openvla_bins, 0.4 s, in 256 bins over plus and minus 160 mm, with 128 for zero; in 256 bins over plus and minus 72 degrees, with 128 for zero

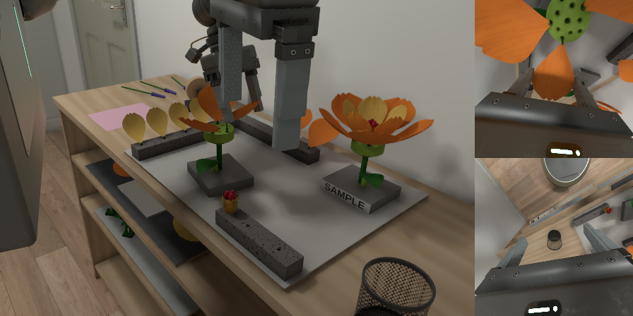R 16 -45 358, -1 88 47, -37 -44 82, 110. L 12 -94 781, 26 94 20, 70 -33 64, 75. Base. Camera 1371, 1 -88 -47

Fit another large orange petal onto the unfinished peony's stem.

128 128 128 128 128 128 255 128 127 128 128 128 128 218 128 128 128
